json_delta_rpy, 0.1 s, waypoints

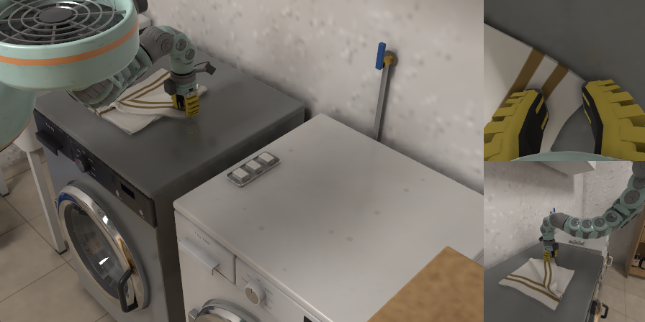R 630 92 25, 0 1 -100, -7 -100 -1, 32. Camera -249 -1064 958, 54 57 -62, 72 -69 -1

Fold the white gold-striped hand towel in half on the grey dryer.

{"arm": {"position": {"x": 1.4, "y": 1.5, "z": -12.0}, "rotation": {"roll": 0.1, "pitch": -0.1, "yaw": -0.8}, "grip": 0.35}}
